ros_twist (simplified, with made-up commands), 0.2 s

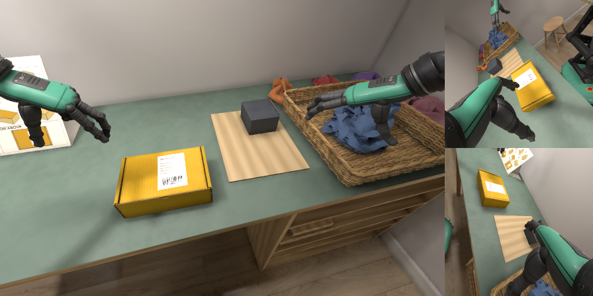R 452 -272 1042, 0 -2 -100, 55 84 -2, 96, tips 15 -36 106, 21 130 107, 4 131 108, -13 130 104, -30 124 84. L 417 306 1057, -2 8 -100, -26 96 8, 96, tips 15 12 123, 24 -106 124, 7 -106 125, -10 -41 66, -22 -39 60. Base. Head 0 41. Camera 121 0 1338, 69 0 -72, 0 -100 0

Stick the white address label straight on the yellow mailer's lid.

right_twist: {linear: {x: -0.021, y: -0.131, z: 0.044}, angular: {x: 0.08, y: -0.06, z: -0.47}}
right_gripper: {position: 0.096}
right_thumb: {thumb_x: 0.000, thumb_y: 0.000, thumb_z: 0.000}
right_index: {index_x: 0.000, index_y: 0.000, index_z: 0.000}
right_middle: {middle_x: 0.000, middle_y: 0.000, middle_z: 0.000}
right_ring: {ring_x: 0.000, ring_y: 0.000, ring_z: 0.000}
right_little: {little_x: 0.000, little_y: 0.000, little_z: 0.000}
left_twist: {linear: {x: -0.007, y: 0.130, z: 0.022}, angular: {x: -0.09, y: 0.00, z: 0.69}}
left_gripper: {position: 0.096}
left_thumb: {thumb_x: 0.000, thumb_y: 0.000, thumb_z: 0.000}
left_index: {index_x: 0.000, index_y: 0.000, index_z: 0.000}
left_middle: {middle_x: 0.000, middle_y: 0.000, middle_z: 0.000}
left_ring: {ring_x: 0.000, ring_y: 0.000, ring_z: 0.000}
left_little: {little_x: 0.000, little_y: 0.000, little_z: 0.000}
cmd_vel: {linear: {x: 0.000, y: 0.000}, angular: {z: 0.00}}
head: {pan: 0.00, tilt: 0.00}
